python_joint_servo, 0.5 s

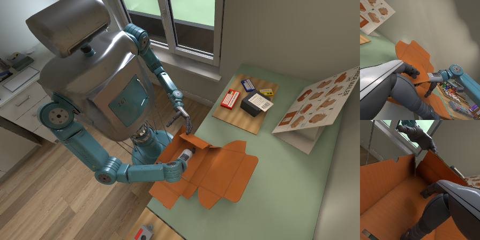R joints 31 16 -33 80 61 -75 -59, 436 -72 775, -6 5 -100, 9 100 4, 96, tips 15 -13 122, 21 106 124, 4 106 125. L joints -13 27 -27 107 130 -20 -33, 335 42 870, 6 -99 -9, -100 -6 -1, 96, tips 16 12 123, 21 -106 124, 4 -106 125. Torso joints 331. Base. Camera 655 -280 1638, -36 41 -84, 87 47 -15
right.servo_j([0.536, 0.276, -0.578, 1.403, 1.066, -1.313, -1.028])
right.gripper.move(0.096)
right.move_thumb(0.015, -0.013, 0.122)
right.move_index(0.021, 0.106, 0.124)
right.move_middle(0.004, 0.106, 0.125)
left.servo_j([-0.230, 0.466, -0.469, 1.860, 2.273, -0.343, -0.571])
left.gripper.move(0.096)
left.move_thumb(0.016, 0.012, 0.123)
left.move_index(0.021, -0.106, 0.124)
left.move_middle(0.004, -0.106, 0.125)
torso.move(0.331)
base.move(0.000, 0.000, 0.000)

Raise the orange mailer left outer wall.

right.servo_j([0.534, 0.270, -0.583, 1.361, 1.070, -1.308, -1.054])
right.gripper.move(0.089)
right.move_thumb(0.013, -0.006, 0.123)
right.move_middle(0.004, 0.097, 0.128)
left.servo_j([-0.378, 0.520, -0.236, 1.892, 2.335, -0.423, -0.570])
left.move_middle(0.003, -0.103, 0.127)
